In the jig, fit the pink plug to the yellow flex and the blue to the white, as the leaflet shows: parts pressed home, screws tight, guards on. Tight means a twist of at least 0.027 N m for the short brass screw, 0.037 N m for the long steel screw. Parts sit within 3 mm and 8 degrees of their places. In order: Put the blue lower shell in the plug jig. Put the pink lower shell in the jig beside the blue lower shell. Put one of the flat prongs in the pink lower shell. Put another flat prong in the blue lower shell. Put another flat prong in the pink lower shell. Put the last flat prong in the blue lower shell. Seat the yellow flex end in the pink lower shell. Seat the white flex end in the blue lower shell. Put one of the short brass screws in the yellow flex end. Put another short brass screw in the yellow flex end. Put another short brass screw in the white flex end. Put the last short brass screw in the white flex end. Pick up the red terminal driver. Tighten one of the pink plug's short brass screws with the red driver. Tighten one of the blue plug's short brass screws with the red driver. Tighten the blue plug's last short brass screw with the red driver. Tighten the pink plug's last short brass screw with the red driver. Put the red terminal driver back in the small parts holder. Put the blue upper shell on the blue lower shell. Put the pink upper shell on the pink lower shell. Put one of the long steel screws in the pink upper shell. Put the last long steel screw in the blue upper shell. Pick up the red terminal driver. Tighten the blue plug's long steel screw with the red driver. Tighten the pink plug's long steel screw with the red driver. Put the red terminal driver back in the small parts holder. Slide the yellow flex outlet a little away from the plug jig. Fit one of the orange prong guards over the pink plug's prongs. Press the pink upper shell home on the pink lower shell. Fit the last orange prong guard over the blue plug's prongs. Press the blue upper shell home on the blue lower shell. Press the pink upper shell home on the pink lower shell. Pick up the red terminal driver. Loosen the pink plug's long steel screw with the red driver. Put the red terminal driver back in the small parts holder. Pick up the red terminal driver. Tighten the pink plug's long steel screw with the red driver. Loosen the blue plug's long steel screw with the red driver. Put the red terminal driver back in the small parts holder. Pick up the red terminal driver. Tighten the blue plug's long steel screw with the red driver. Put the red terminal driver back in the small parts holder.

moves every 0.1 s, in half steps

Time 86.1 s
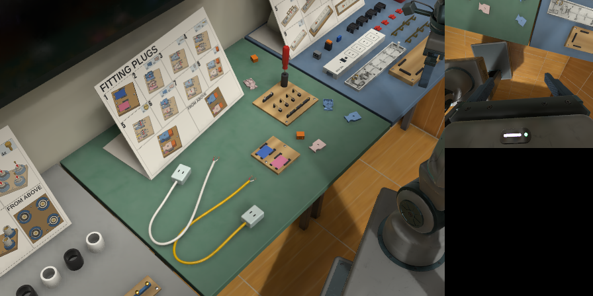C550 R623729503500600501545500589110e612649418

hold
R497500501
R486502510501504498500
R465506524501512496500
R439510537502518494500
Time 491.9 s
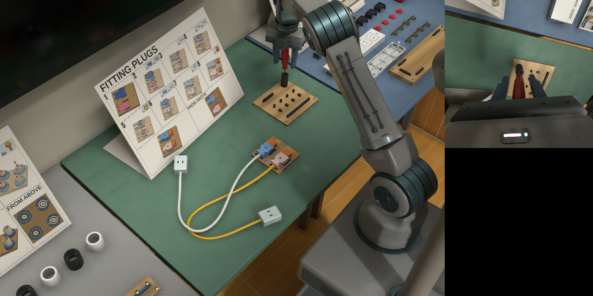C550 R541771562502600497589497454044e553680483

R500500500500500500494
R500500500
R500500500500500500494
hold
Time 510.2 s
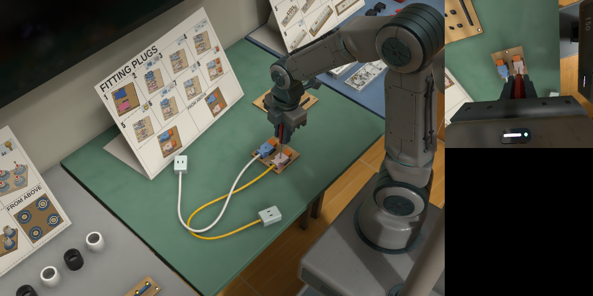C550 R533768484499600500561501421020e579650436

R500502500500400500500
R500502500500374500500
R500502500500372500500
R500502500500372500500
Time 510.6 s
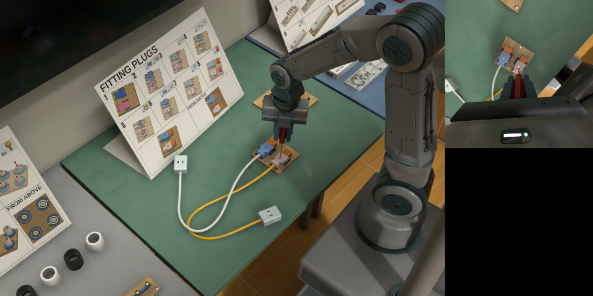C550 R533768484499600500600501495020e579650437

R498502499500372500500
R498502499500372500500
R500502500500372500500e494502498
R501502498500372500500
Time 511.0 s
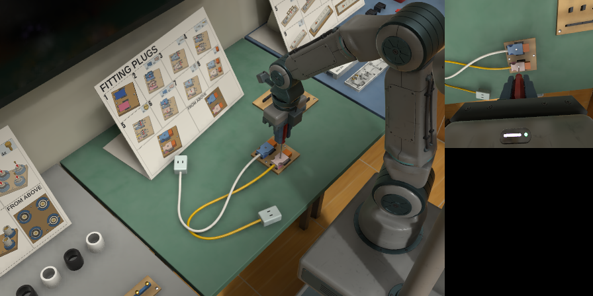C550 R533768484499600500566501575020e579650437

R499502497500372500500
R501502498498372499500
R500502500498372499500
R501502498498372499500
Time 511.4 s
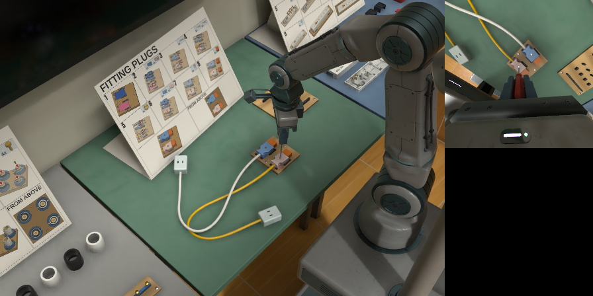C550 R533768484500600500493500600020e579650437

R501502498498382499500
R501498498498432499500
R501494498500494500500
R501492498500558500500
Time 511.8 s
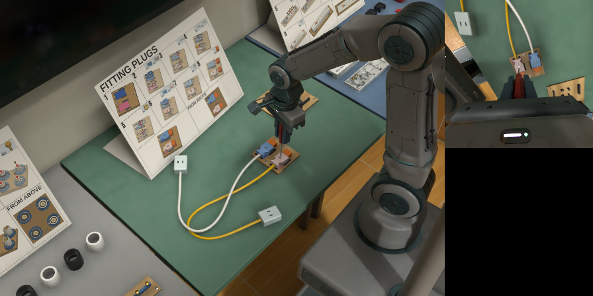C550 R533767484500600501452500588020e580650437

R500494500499600502500
R499498502499620502500
R500500500498626499500
R500500500498626499500
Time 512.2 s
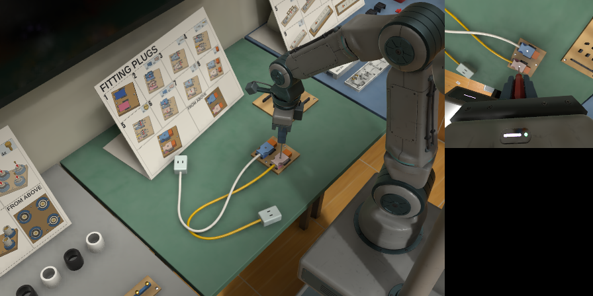C550 R533767484500600500523500597020e580650437

R499500502500626500500
R502500501500626500500
R500500500500626500500
R500500500500626500500
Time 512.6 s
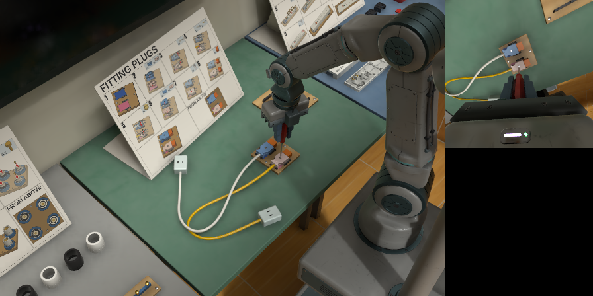C550 R533767484499600500590501543020e580650437

R500498500500626500500
R501498498500626500500
R500500500500628500500
R500502500500628500500
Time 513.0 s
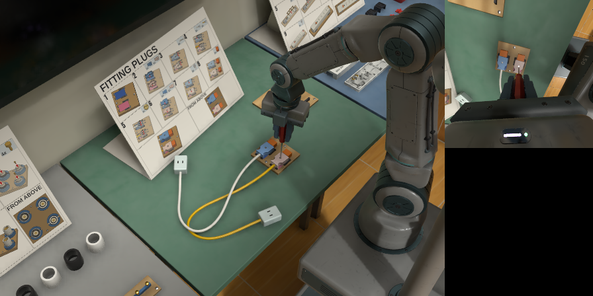C550 R533767484499600500590501456020e580650436

R500504500500618500500
R500504500500576500500
R500504500500530500500
R499502504
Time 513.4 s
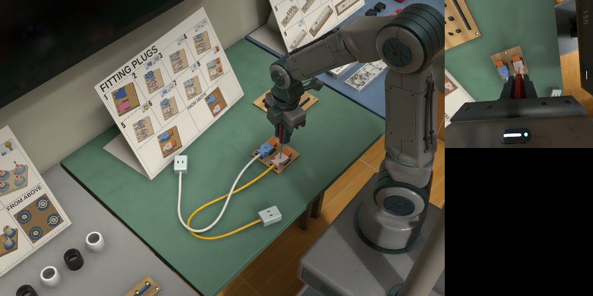C550 R533768484499600500552501415020e579650436

R499502504
R499502502
R501502498
R501502498502492501500
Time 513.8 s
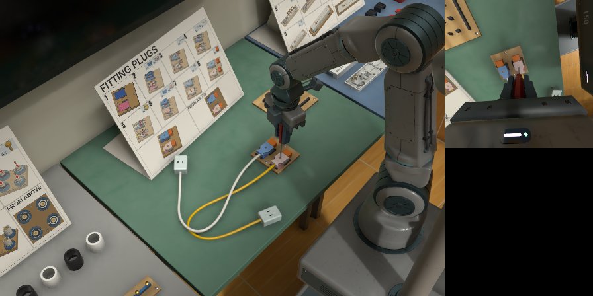C550 R533768484499600500553501415020e578650436

R500502500502484501500
R500502500500486500500
hold
hold
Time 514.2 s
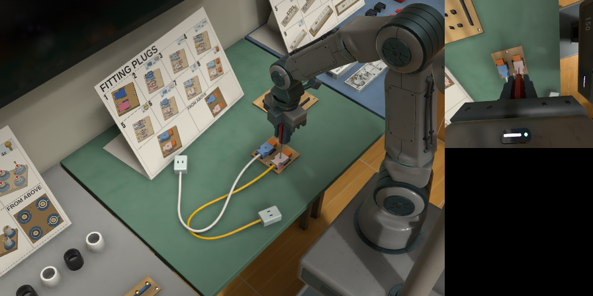C550 R533768484499600501559501419020e579650436

R500502500500450500500
R500502500500400500500
R500502500500374500500
R500502500500372500500
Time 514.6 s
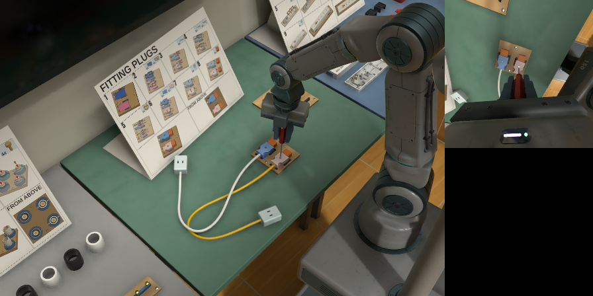C550 R533768484499600500593501462020e579650437

R500502500500372500500
R500502500500372500500
R500502500500372500500
R498502499500372500500
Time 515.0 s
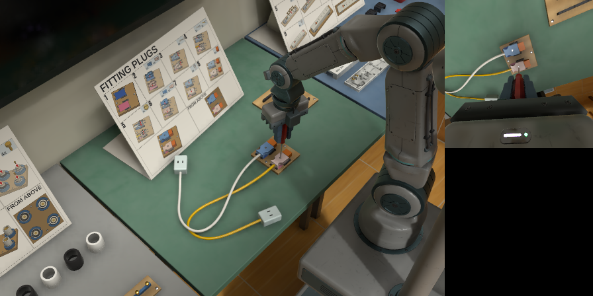C550 R533768484499600500587501549020e579650437

R498502499500372500500
R500502500500372500500
R500502500500372500500
R501502498500372500500
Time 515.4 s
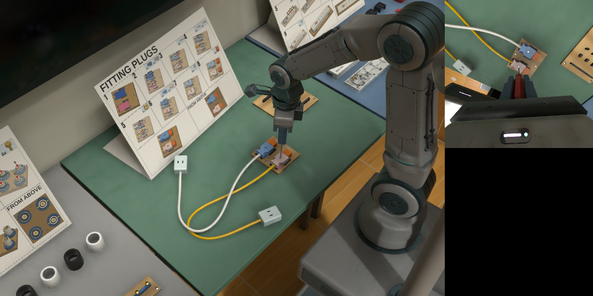C550 R533768484500600500505500600020e580650438

R501502498500372500500
R501502498498382499500
R500498500498432499500
R501494498498494499500
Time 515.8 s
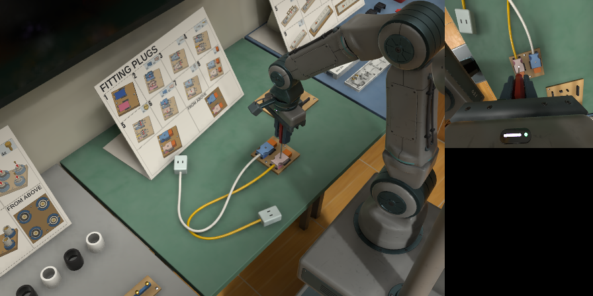C550 R533768484500600500445500584020e580650438

R501492498500558500500
R500494500500600500500
R497498501500620500500
R499500502500626500500
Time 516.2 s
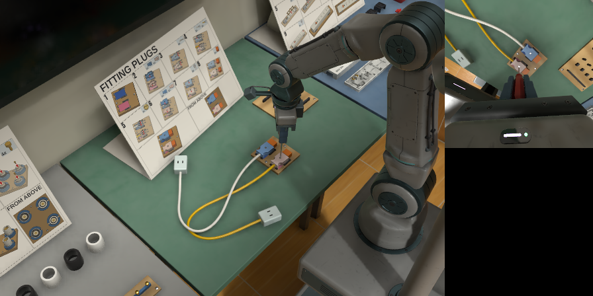C550 R533767484500600500512500599020e580650437

R500500500500626500500
R500500500500626500500
R500500500500626500500
R500500500500626500500
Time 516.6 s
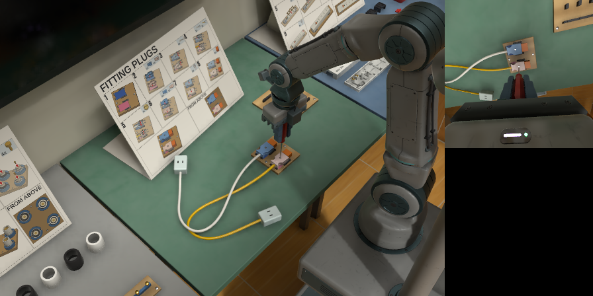C550 R533767484500600500585500553020e580650437

R503500499500626500500
R501500498500626500500
R500500500500628500500
R500500500500628500500
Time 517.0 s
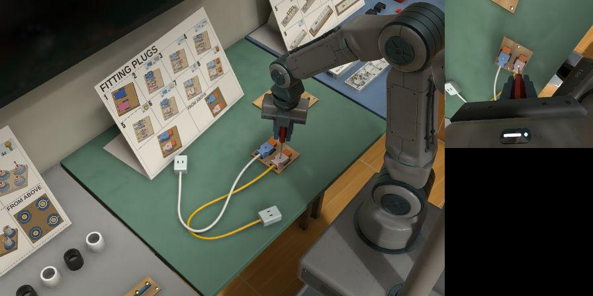C550 R533767484499600500594501466020e580650437

R500500500502626501500
R500502500502618501500
R500504500500576500500
R500504500500530500500
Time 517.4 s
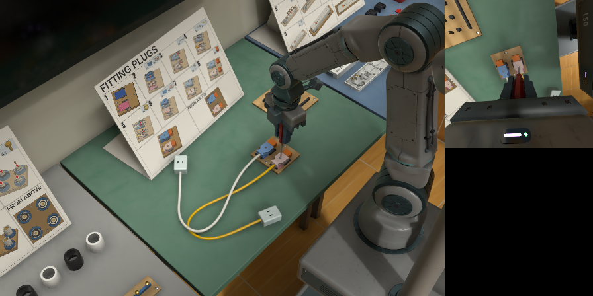C550 R533767484499600500553501415020e580650436

R499502504500506500500
R498502506e491502497
R499502502e493500496
R501502496502498501500
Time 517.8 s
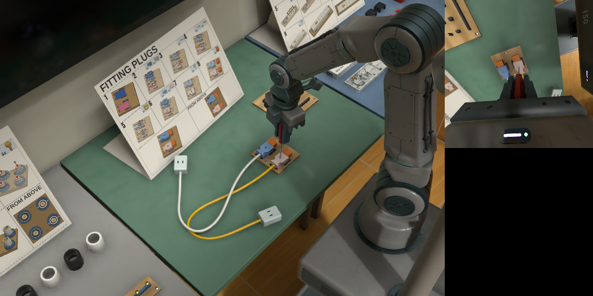C550 R533768484499600500552501415020e578651436

R503502499502490501500
R500502500500482500500
hold
R500502500500494500500
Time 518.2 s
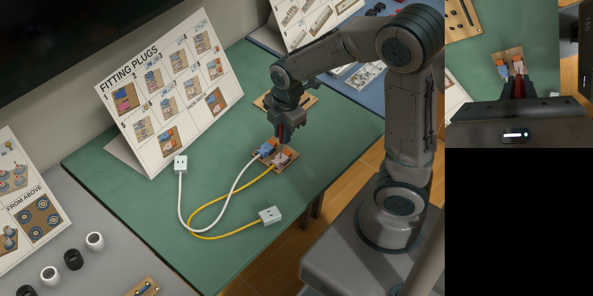C550 R533768484499600501559501419020e579650436

hold
hold
R500502500500450500500
R500502500500400500500
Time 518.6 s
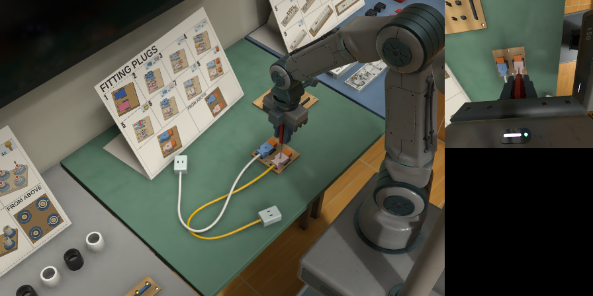C550 R533768484499600501576501435020e579650436

R500502500500376500500
R498502499500374500500
R498502499500372500500
R498502499498372499500
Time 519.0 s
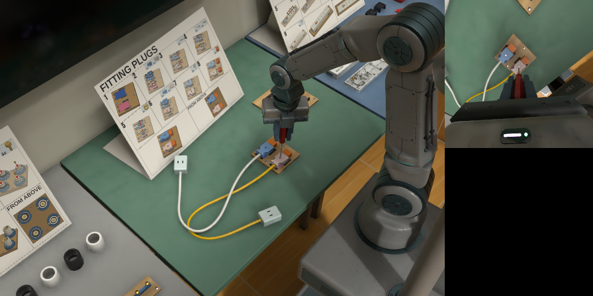C550 R533768484499600500598501517020e579650437

R500502500498372499500
R501502498500372500500
R501502498500372500500
R501502498500372500500
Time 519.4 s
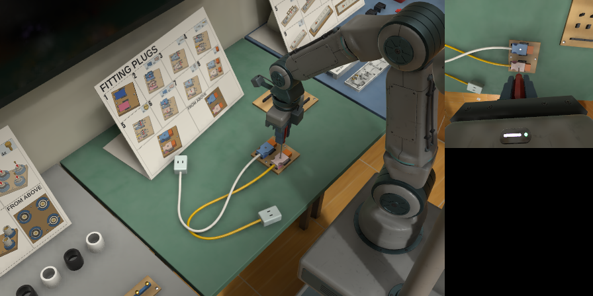C550 R533768484500600500548500588020e580650437

R500502500498372499500
R501502498498372499500
R501502498498374499500
R501502498500384500500
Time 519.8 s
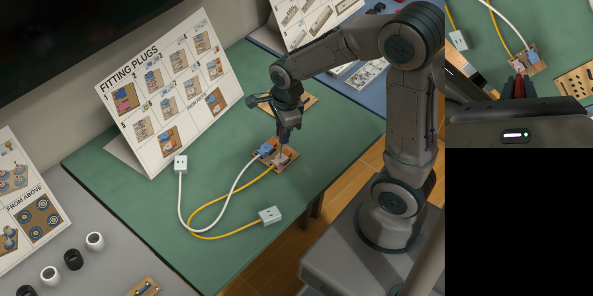C550 R533768484500600500462500592020e580650438

R501498498500432500500
R501494498498492499500
R500492500498558499500
R500494500500602500500
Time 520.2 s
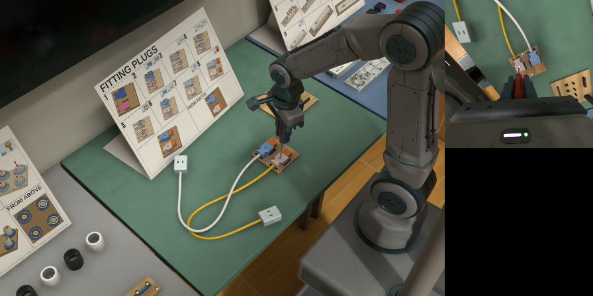C550 R533767484500600500459500591020e581650438

R500498500500622500500
R500500500500624500500
R500500500500626500500
R500500500500626500500
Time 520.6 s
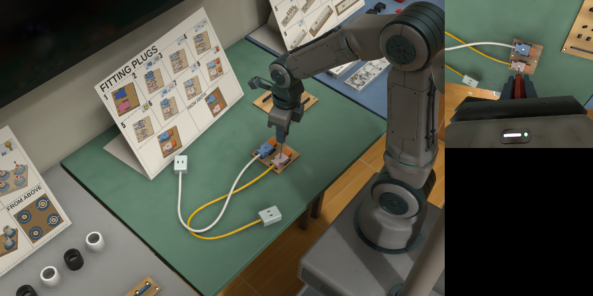C550 R533767484500600500554500584020e580650437

R500500500500626500500
R500500500500626500500
R500500500500626500500
R500500500499626502500
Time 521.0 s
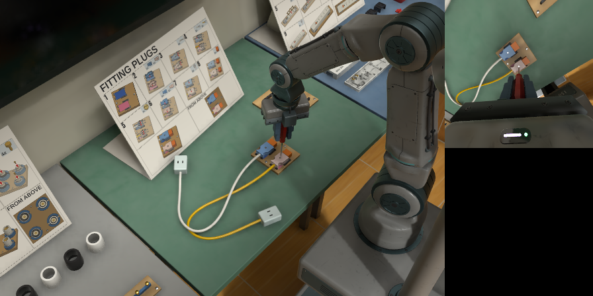C550 R533767484499600500599501511020e580650437

R500500500499628502500
R500500500500628500500
R500500500500626500500
R500502500500618500500
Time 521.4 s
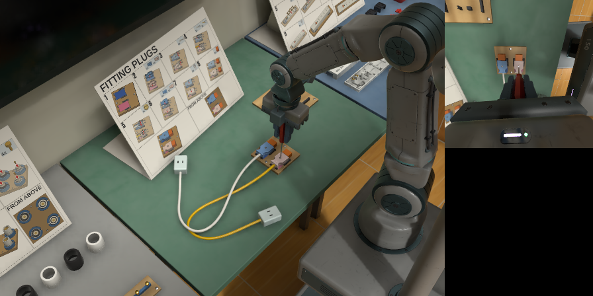C550 R533767484499600500571501429020e580650436

R500504500500576500500
R500504500500530500500
R499502504
R498502506
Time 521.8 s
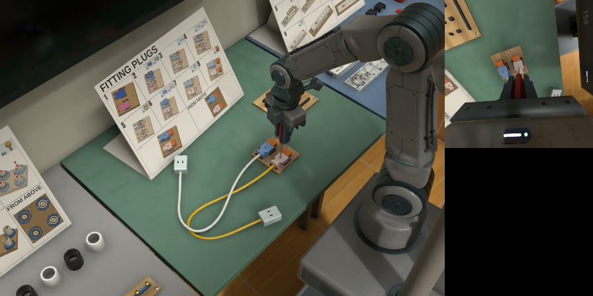C550 R533767484499600500552501415020e579650437

R499502502
R501502496
R501502498502492501500
R500502500500484500500
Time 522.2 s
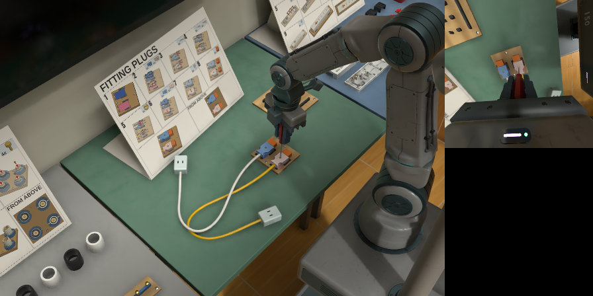C550 R533768484499600501555501417020e579650437

R500502500500486500500
hold
R500502500500498500500
hold
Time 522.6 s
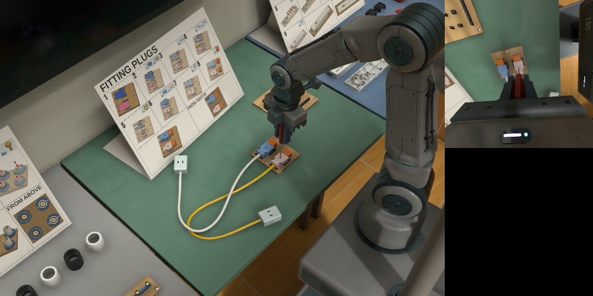C550 R533768484499600501559501419020e579650437

hold
R500502500500450500500
R500502500500400500500
R500502500500374500500
